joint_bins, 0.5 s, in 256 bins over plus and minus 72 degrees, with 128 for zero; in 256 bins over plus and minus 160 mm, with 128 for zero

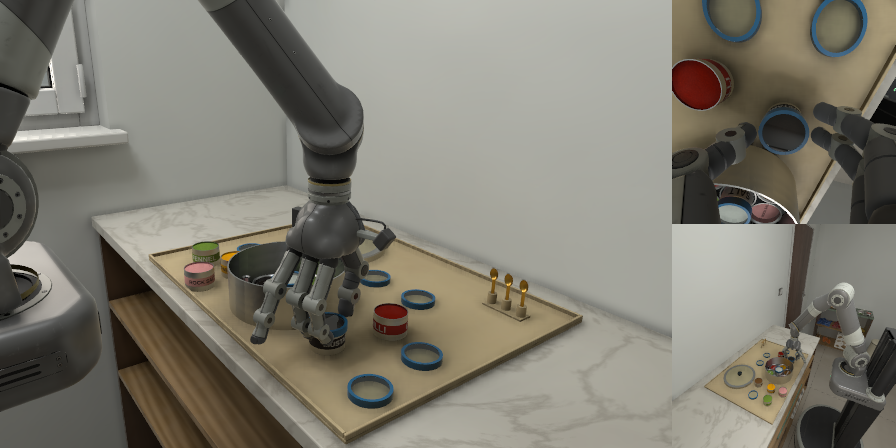R joints -24 24 -39 126 13 44 125, 474 -77 921, 0 0 -100, -98 -21 1, 62, tips 0 -44 176, 30 40 177, 0 42 178, -30 110 167. Torso joints 762. Base. Camera 25 -630 1300, 61 73 -32, 77 -64 1

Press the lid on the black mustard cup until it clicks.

123 122 122 130 117 136 132 105 128 128 128 128 128 129 128 128 128 128 134 123 128 128 128 128
